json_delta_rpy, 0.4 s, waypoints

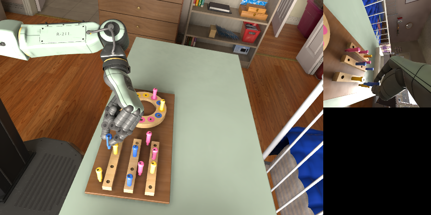R 457 -131 118, -32 -63 -71, 85 -51 7, 0, tips 20 44 148, 22 70 150, 8 52 80, -14 49 71. Camera 573 -467 582, 0 71 -70, 98 13 13

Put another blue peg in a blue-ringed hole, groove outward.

{"arm": {"position": {"x": 37.0, "y": 65.6, "z": 12.3}, "rotation": {"roll": -0.6, "pitch": -0.6, "yaw": 16.5}, "grip": 0.01, "thumb": {"thumb_x": 1.0, "thumb_y": 7.9, "thumb_z": -2.0}, "index": {"index_x": 1.3, "index_y": -8.1, "index_z": -2.5}, "middle": {"middle_x": 0.0, "middle_y": 1.0, "middle_z": -3.6}, "ring": {"ring_x": 0.0, "ring_y": 0.7, "ring_z": -2.7}}}
